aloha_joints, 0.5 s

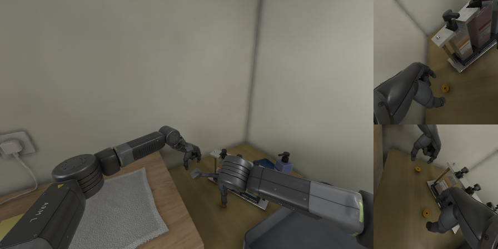R joints 100 4 -92 84 -125 72 -111, 563 112 836, 1 0 -100, 96 29 1, 40, tips 15 9 124, 15 84 125, 6 43 75, -10 40 66, -21 39 60. L joints 97 45 -88 69 88 -53 0, 681 284 833, -1 0 -100, -91 40 1, 39, tips 15 -10 124, 15 -84 126, 6 -44 74, -10 -40 66, -21 -40 59. Torso joints 176. Base. Head 25 14. Camera 172 42 1292, 82 41 -40, 42 -90 -7
[1.696, 0.786, -1.534, 1.199, 1.543, -0.921, -0.005, 0.41, 0.015, -0.010, 0.124, 0.015, -0.084, 0.126, 0.006, -0.044, 0.074, -0.010, -0.040, 0.066, -0.021, -0.040, 0.059, 1.739, 0.074, -1.609, 1.460, -2.177, 1.256, -1.939, 0.41, 0.015, 0.009, 0.124, 0.015, 0.084, 0.125, 0.006, 0.043, 0.075, -0.010, 0.040, 0.066, -0.021, 0.039, 0.060, 0.176, 0.000, 0.000, 0.000, 0.443, 0.251]

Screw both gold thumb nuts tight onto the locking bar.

[1.673, 0.784, -1.535, 1.198, 1.533, -0.899, -0.004, 0.42, 0.015, -0.009, 0.124, 0.015, -0.084, 0.126, 0.006, -0.044, 0.074, -0.010, -0.040, 0.066, -0.021, -0.040, 0.059, 1.715, 0.073, -1.628, 1.456, -2.204, 1.235, -1.924, 0.41, 0.015, 0.009, 0.124, 0.015, 0.085, 0.125, 0.007, 0.043, 0.074, -0.010, 0.040, 0.066, -0.021, 0.038, 0.060, 0.176, 0.000, 0.000, 0.000, 0.440, 0.251]
